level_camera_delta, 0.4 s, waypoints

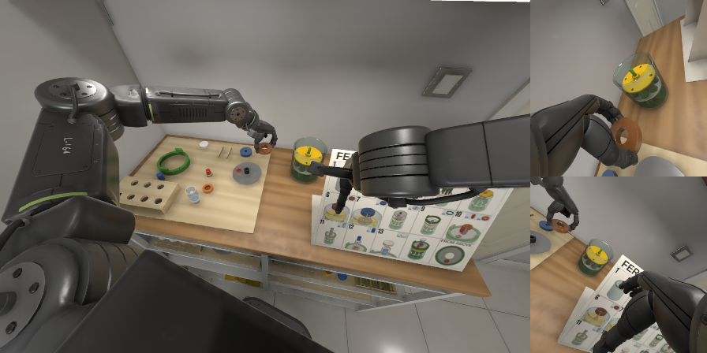R 169 315 228, 0 100 0, 41 0 91, 81, tips 13 -10 103, 18 89 104, 3 90 105, -11 90 102, -24 88 86. L 2 412 494, 0 100 0, -81 -1 -58, 47, tips 12 -5 105, 20 -64 105, 5 -65 105, -9 -35 48, -18 -35 43. Base. Head 24 49. Camera 1421, 0 76 65, 100 0 0

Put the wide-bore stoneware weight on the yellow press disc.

R501500500 L662465503501501499486t501480498i499509499m500510498r500500500l500500500 B500500500
